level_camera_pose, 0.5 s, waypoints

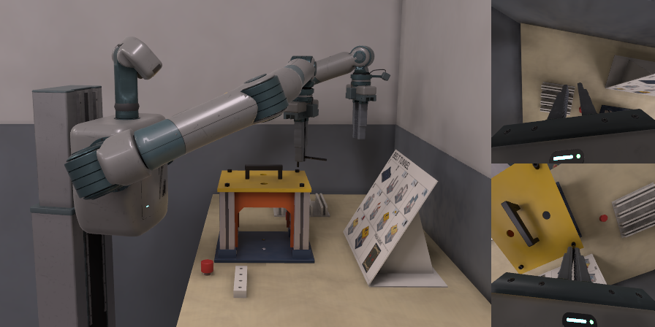R 161 330 1739, 0 100 0, 56 0 83, 5. L 379 303 1994, 0 100 0, 29 0 -96, 24. Base. Camera 580, 0 20 98, 100 0 0
R540582685500600500556500583005 L595576749500600500529500404024 B500500500

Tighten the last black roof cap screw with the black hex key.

R540585685500600500564500577000
